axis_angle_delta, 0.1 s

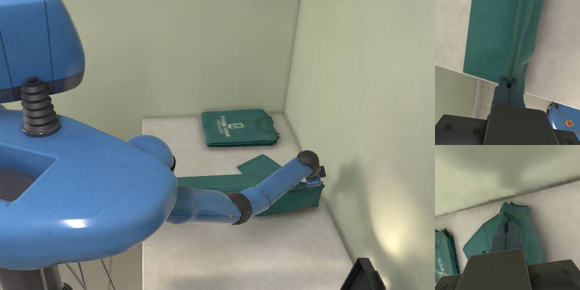R 728 -580 944, 57 -16 -80, -79 -38 -48, 5. L 472 -37 943, 51 -9 -85, -81 -39 -44, 5. Base. Camera -658 -600 2049, 78 23 -58, 31 -95 4

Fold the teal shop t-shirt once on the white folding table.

right position: -1.1 -0.5 -1.4; rotation: -0.58 0.79 -0.20 0.2; gripper: 0.2
left position: -1.1 -0.5 -1.4; rotation: 0.15 0.91 0.40 1.4; gripper: 0.6
base: 0.0 0.0 0.0
